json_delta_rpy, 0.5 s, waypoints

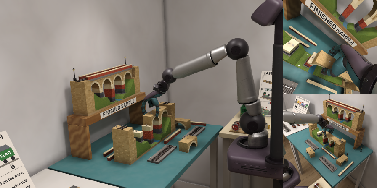R 569 34 154, 0 -1 -100, 100 -6 0, 51, tips 15 13 124, 24 79 125, 6 79 125, -10 42 56, -22 42 51. Camera -161 1477 643, 46 -86 -23, -88 -46 -6

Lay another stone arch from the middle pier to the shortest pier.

{"arm": {"position": {"x": -16.4, "y": 2.5, "z": 31.5}, "rotation": {"roll": 0.4, "pitch": -0.3, "yaw": -0.1}, "grip": 0.65, "thumb": {"thumb_x": 0.0, "thumb_y": -5.1, "thumb_z": 0.0}, "index": {"index_x": 0.0, "index_y": 5.9, "index_z": 0.0}, "middle": {"middle_x": 0.0, "middle_y": 5.8, "middle_z": 0.0}, "ring": {"ring_x": 0.1, "ring_y": -1.7, "ring_z": 7.9}, "little": {"little_x": 0.9, "little_y": -2.1, "little_z": 6.4}}}
